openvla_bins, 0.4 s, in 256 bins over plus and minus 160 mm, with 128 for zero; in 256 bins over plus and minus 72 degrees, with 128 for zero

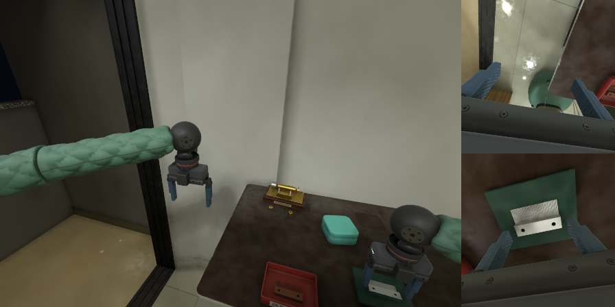R 412 352 549, 0 92 39, 94 13 -30, 86. L -126 146 662, 0 92 39, 96 11 -26, 110. Camera 1330, 0 -92 -39

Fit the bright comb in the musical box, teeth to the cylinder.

129 137 132 128 128 128 200 128 128 128 128 128 128 255
